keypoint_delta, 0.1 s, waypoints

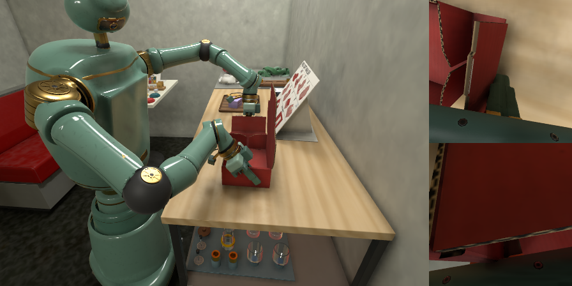R 118 468 577, 63 77 -10, 16 1 99, 9. L 132 447 889, -3 97 -23, 15 23 96, 0. Base. Camera 1300, -2 50 87, 100 4 0

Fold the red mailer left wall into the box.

R496517502510492501509492492 L497482471497499492495494484 B500500500
